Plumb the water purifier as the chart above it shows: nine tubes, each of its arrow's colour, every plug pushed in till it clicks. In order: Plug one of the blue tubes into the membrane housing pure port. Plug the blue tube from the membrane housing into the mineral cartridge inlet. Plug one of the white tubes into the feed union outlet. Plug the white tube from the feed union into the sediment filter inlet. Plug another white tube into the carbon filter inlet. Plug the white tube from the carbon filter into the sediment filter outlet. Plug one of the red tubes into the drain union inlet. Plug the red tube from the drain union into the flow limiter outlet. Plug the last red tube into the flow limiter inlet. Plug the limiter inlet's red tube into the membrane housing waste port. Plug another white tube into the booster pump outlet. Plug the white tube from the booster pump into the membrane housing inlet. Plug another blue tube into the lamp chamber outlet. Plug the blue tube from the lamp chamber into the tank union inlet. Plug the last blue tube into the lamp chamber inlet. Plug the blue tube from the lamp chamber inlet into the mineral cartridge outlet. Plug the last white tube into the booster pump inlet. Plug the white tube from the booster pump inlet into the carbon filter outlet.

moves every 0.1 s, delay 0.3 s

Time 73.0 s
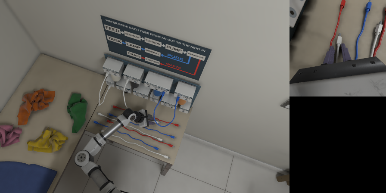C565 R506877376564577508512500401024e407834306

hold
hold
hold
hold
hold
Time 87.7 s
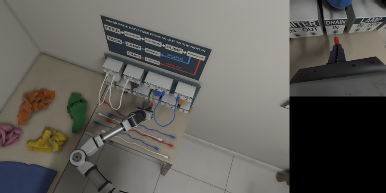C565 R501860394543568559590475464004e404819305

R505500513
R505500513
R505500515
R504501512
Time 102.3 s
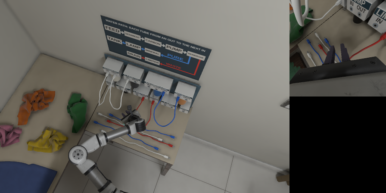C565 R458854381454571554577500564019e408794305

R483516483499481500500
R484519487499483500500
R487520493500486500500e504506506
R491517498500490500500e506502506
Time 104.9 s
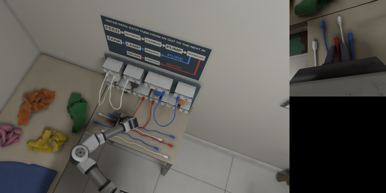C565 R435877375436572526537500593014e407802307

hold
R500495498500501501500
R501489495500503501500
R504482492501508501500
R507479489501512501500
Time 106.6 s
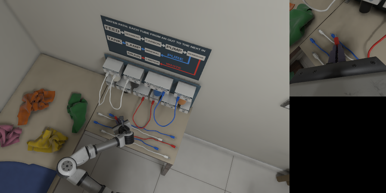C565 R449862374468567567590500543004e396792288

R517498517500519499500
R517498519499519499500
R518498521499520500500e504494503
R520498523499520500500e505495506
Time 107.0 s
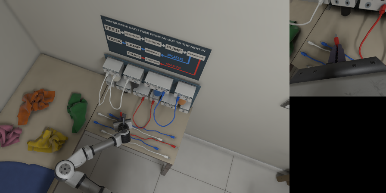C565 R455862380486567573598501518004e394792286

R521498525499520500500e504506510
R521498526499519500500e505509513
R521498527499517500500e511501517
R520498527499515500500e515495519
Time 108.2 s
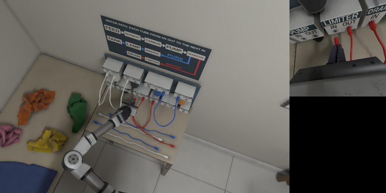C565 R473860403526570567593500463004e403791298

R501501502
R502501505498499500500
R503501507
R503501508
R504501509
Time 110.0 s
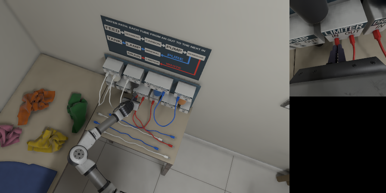C565 R476860411524572565594500465005e408793304

hold
R500500500500500500500
hold
hold
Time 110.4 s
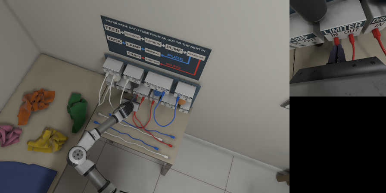C565 R476860410526571566593500464016e407793303

R501496496500501500500
R502492491499503500500
R508487482497506501500e494496492
R515485473495509502500e493497491
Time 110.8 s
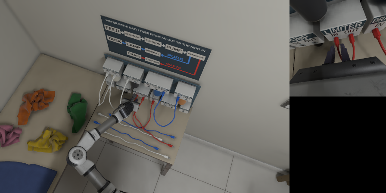C565 R476860410525571566593500464020e407793303

R523484465494513503500e495493491
R526485461494516504500
R525487460495517504500
R522490462496518503500
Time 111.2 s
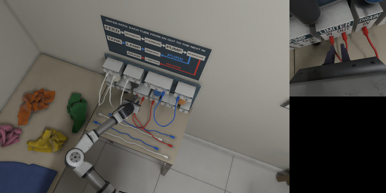C565 R480855401531574559589500454020e404790299

R519493464497519502500
R518495466498520501500
R516497467498519501500
R514499469499519500500
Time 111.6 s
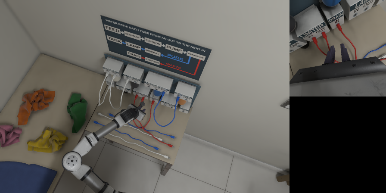C565 R489850386539579547577501436020e403788296

R513500470500519499500
R512501471500519499500
R512502472500519499500
R512503473500519498500
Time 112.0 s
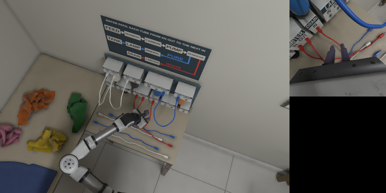C565 R497848370550580532553501415020e398795293

R511505475500519497500
R510506475500519497500
R511508476500519497500
R512509477500519497500
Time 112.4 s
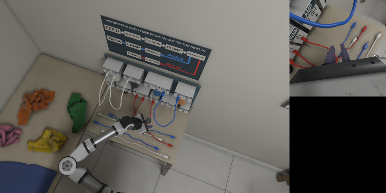C565 R502849358559579517527500404020e396804293

R512512478500518496500
R513514479500518496500
R514518481499519496500
R516521484499518496500
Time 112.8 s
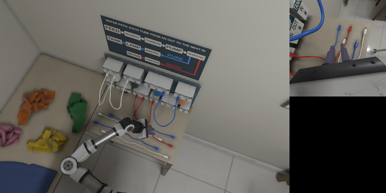C565 R506852350564577502503500400020e396812295

R518524488499516496500
R518525492499513497500
R514520496499508499500
R509513499500504500500
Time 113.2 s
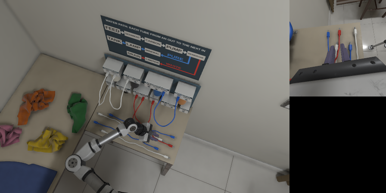C565 R512859341567572484476500403020e399823299

R504506500
hold
R500500500500500500500
hold
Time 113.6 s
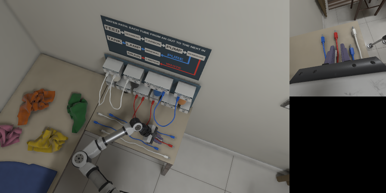C565 R518868339566570474463500407020e405831305

hold
R503502500
R507504499500501501500
R513507497
R518511495501502501500
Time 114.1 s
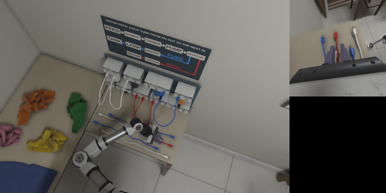C565 R519868339566570474463500407020e405831305

R519514494
R517516495500501501500
R511514497
R505510499
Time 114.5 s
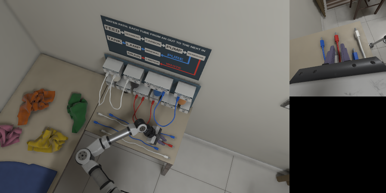C565 R525872338565571473460501408020e408831308

R501505499
hold
hold
R500501500500501500481
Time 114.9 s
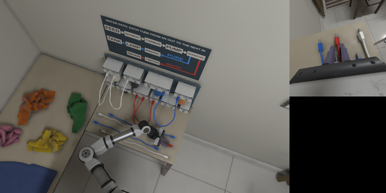C565 R529877337564572472460500408020e411833310

hold
R500501500500500500500
hold
hold
hold
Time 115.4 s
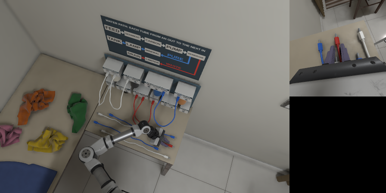C565 R529877337564572472460500409019e411834310

hold
hold
hold
hold
hold
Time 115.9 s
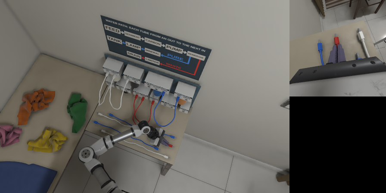C565 R529877337564572472460500408004e411834310

R500496500500499500500
R497490501500497500500
R489481501500493500500
R479475502500489500500
R469472505500485499500
R463473507500483499500
R460474509500482499500
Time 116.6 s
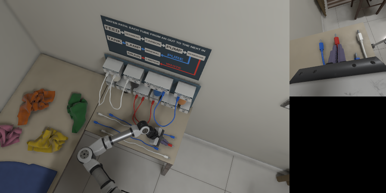C565 R527873337565572475465500406004e409831308

R461476510499482499500
R464477512500482499500
R467477514500481499500
R470476516500481499500
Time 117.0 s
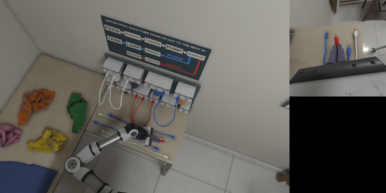C565 R512861340570571492488501401004e395824294

R473476517500482499500
R477477519500482499500
R481476520500481499500
R485476521500481500500
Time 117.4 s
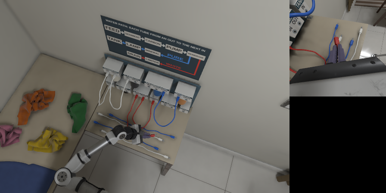C565 R496850346570570514519500402004e386815278

R489475523501482500500
R493475524501482499500
R497474525501481499500
R502474526501481500500
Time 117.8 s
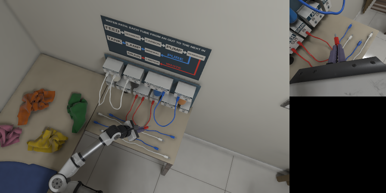C565 R488840355564569533545500411004e386804273

R506474527500481500500e519459512
R511475529500481500500e520472521
R516475531501481500500e521485530
R521474533501481500500e524496540
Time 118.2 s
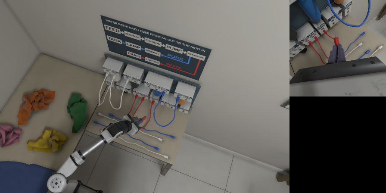C565 R487830364555569548565500424004e389791274

R524476533501482500500e527505546
R524481532501484499500e528509545
R522487528500487500500e528505537
R515492521500492500500e522503526
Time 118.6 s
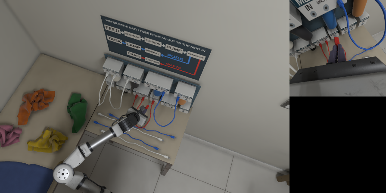C565 R494819377540568561583500445004e398783287

R508497514500496500500e513505516
R503500507e505504507
Re502502502
hold
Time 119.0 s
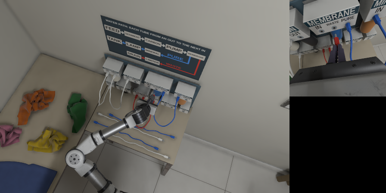C565 R503813390528568568592500462004e411786304

hold
hold
R501500502
R502500504
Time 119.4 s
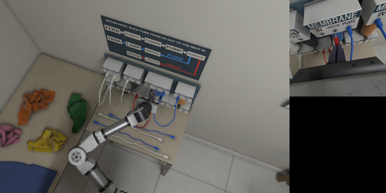C565 R503813391527568568593500462004e411786304

R503500506
R503500508
R504500509
R504500510
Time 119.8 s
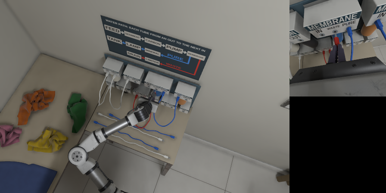C565 R504813392528568568593500462004e412787305

R504500511
R505500512
R506501513
R505500514
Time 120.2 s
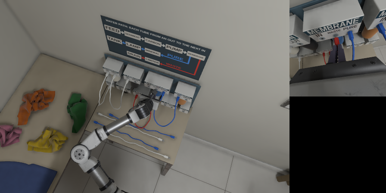C565 R505813396527569567593500462004e414787307

R505502512
R504502511
hold
hold
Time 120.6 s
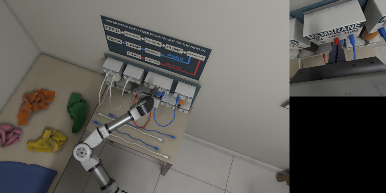C565 R506812398527569567593500463004e417787310

R501502504
R499502498502500499515
R499502497
hold
hold
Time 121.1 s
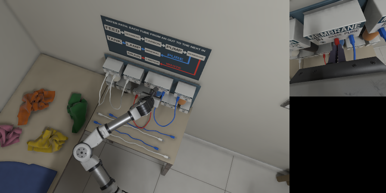C565 R506813398527569567593500463004e416787309

hold
hold
R499499499501500500513
R497497497500499500500
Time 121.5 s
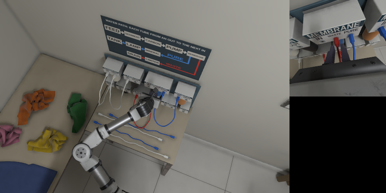C565 R506813398528568568593500462019e416787309

R493494494500497500500
R484490489500494500500e491496491
R474488486500490500500e486504490
R461493483499486500500e481504484
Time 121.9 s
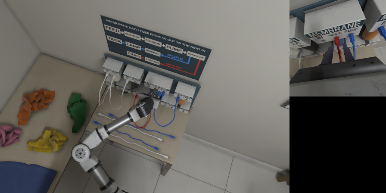C565 R505812396526568568593500464032e415786307

R453501480499484501500
R451509478499484501500
R453516477499484500500
R455523478499485500500
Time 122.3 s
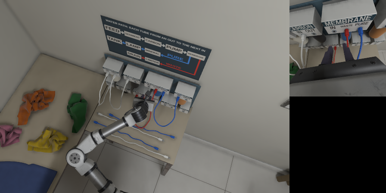C565 R492809390515568571598500479032e409787303

R457527478499486500500
R458530480499486500500
R459532481499487500500
R461534484499488500500
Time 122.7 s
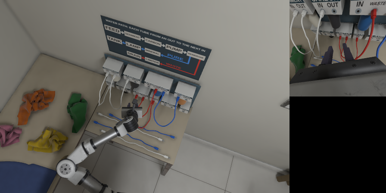C565 R473816381499569573600500502032e399787291

R462536486499488500500
R462538489499488500500
R463540492499488500500
R465541497499488500500
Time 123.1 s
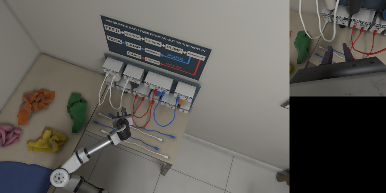C565 R455830373486569571598500520032e391792280

R466542501499489501500e496509495
R469542507499489500500e499507501
R471540512500489500500
R478536516500491500500
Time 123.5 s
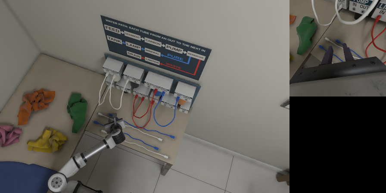C565 R440847371474570566593500537032e387800274

R485530516500493500500
R491520513500495500500
R496512509500497500500
R498505504
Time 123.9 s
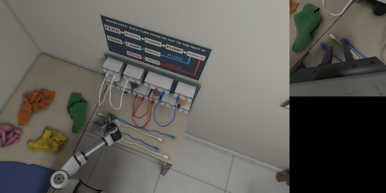C565 R429863376465571561586500550032e386806276

hold
hold
hold
R498501503
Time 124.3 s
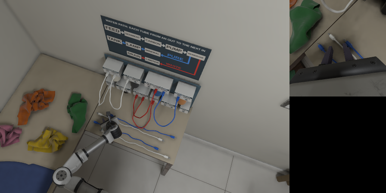C565 R427868379462571560584500554032e388810280

R496503506500501500500
R492508511500502500500
R489511515500502500500
R489515516500502500500
R490516514500502500500
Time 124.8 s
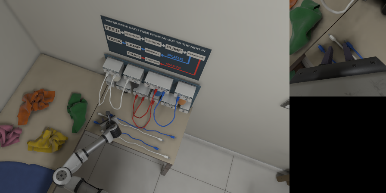C565 R426869381463571560585500553032e388811280

R493514509
R497510504
hold
R500501500
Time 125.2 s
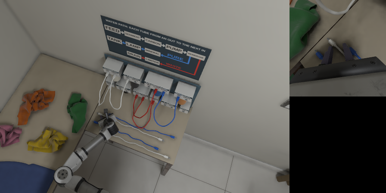C565 R422875387464571561586500551032e388814281

R500500500500500500468
hold
hold
hold
hold
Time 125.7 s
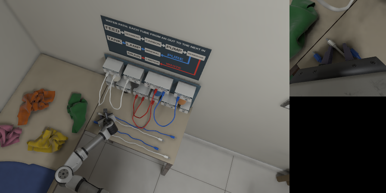C565 R421877388465571561586500550032e388816282

hold
hold
hold
hold
